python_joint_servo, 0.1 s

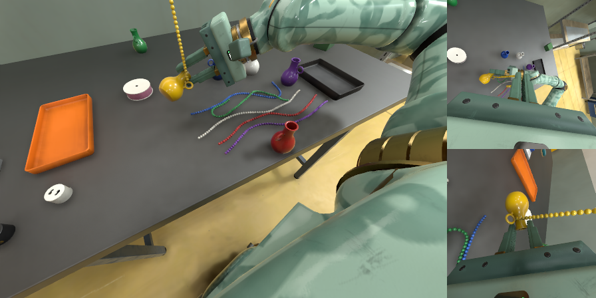R joints 145 79 -111 133 103 -33 108, 571 -185 88, 56 69 -45, 35 29 89, 24. L joints 152 -7 -61 51 -104 103 7, 544 -161 365, 20 -66 -73, -61 -66 43, 4. Torso joints 64. Camera 267 -45 274, 43 -35 -83, -63 -78 0
right.servo_j([2.525, 1.372, -1.943, 2.314, 1.804, -0.569, 1.878])
right.gripper.move(0.024)
left.servo_j([2.652, -0.121, -1.066, 0.885, -1.811, 1.793, 0.125])
left.gripper.move(0.004)
torso.move(0.064)

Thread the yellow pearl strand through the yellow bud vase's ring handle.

right.servo_j([2.524, 1.373, -1.943, 2.314, 1.805, -0.567, 1.877])
right.gripper.move(0.000)
left.gripper.move(0.000)
